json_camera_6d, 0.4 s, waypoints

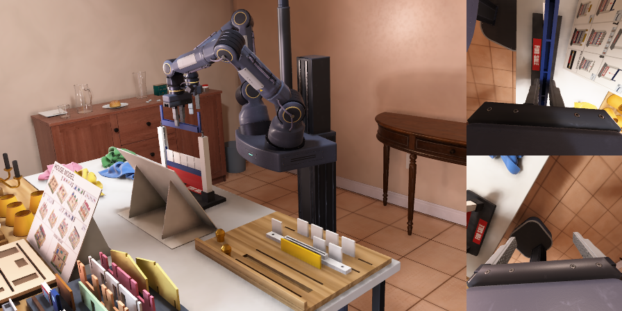R -189 -228 2294, 7 95 29, 19 -30 94, 110. L -219 -135 1913, 7 95 29, -75 24 -62, 17. Base. Camera 737, -7 -95 -29
{"right": {"position": [-0.189, -0.228, 2.294], "rotation": [-0.980, 0.008, 0.200, 0.189, -0.300, 0.935], "gripper": 0.110}, "left": {"position": [-0.219, -0.135, 1.913], "rotation": [0.664, 0.174, -0.728, -0.745, 0.240, -0.622], "gripper": 0.017}, "base": [0.000, 0.000, 0.000]}

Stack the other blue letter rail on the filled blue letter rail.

{"right": {"position": [-0.189, -0.228, 2.294], "rotation": [-0.980, 0.007, 0.200, 0.188, -0.300, 0.935], "gripper": 0.110}, "left": {"position": [-0.218, -0.126, 1.916], "rotation": [0.664, 0.175, -0.727, -0.745, 0.240, -0.622], "gripper": 0.000}, "base": [0.000, 0.000, 0.000]}
